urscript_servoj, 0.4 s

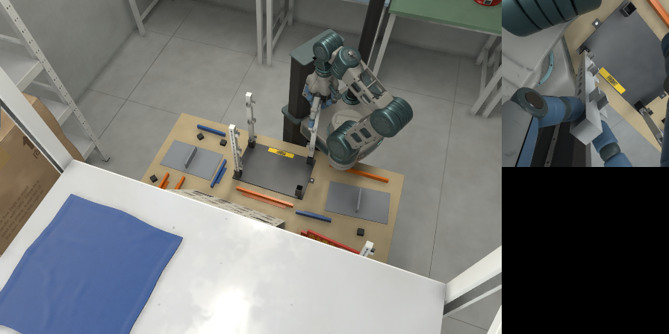R joints 53 122 -35 110 0 105 -25, 13 -146 403, 0 0 -100, -86 -51 0, 13, tips 0 -15 157, 99 0 156, 0 17 157, -109 0 150. Torso joints 589. Base. Camera 626 -888 1481, -44 30 -85, 62 78 -4
servoj([0.9310, 2.1208, -0.6081, 1.9192, 0.0007, 1.8331, -0.4442])
rq_move(234)
set_thumb([0.000, -0.015, 0.157])
set_index([0.099, 0.000, 0.156])
set_middle([0.000, 0.017, 0.157])
set_ring([-0.109, 0.000, 0.150])
set_torso([0.589])
set_base([0.000, 0.000, 0.0000])

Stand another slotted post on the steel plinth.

servoj([0.9222, 2.1262, -0.6167, 1.9586, 0.0030, 1.8017, -0.4426])
rq_move(255)
set_thumb([0.000, 0.004, 0.146])
set_middle([0.000, -0.014, 0.136])
